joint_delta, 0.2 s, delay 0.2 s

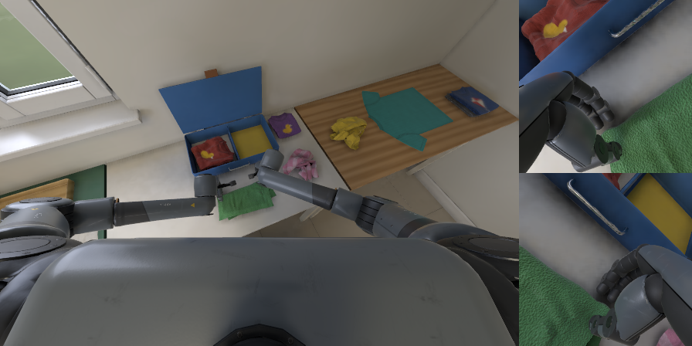R joints 25 23 -65 85 20 -62 44, 463 -17 26, -29 -12 -95, 88 37 -31, 28, tips 17 24 123, 26 69 125, 6 69 125, -14 68 121. L joints 25 56 -83 109 14 -63 106, 382 179 27, -29 -11 -95, -88 -36 31, 27, tips 17 -25 123, 26 -69 125, 6 -69 125, -15 -69 121. Torso joints 820. Base. Head 0 63. Camera 113 0 775, 45 0 -89, 0 -100 0

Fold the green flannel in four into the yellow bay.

R502501502504502496499501t500500500i500500500m500500500r500500500 L501504502504503499498499t500500500i500500500m500500500r500500500
